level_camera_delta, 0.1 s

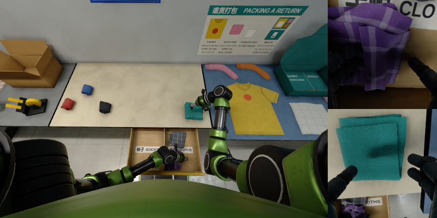R 238 784 418, 2 99 14, 100 -1 -1, 75, tips 0 -47 146, 12 45 147, -12 46 147. L 90 963 110, 6 100 0, 100 -6 0, 73, tips 0 48 145, 12 -42 146, -12 -42 147. Base. Head 0 62. Camera 1665, 0 88 47, 100 0 0

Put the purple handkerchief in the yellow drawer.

R500500500500500500499t500501500i500500500m500500500 L500497500500500489501t500500500i500500500m500500501 B500500500 E501500
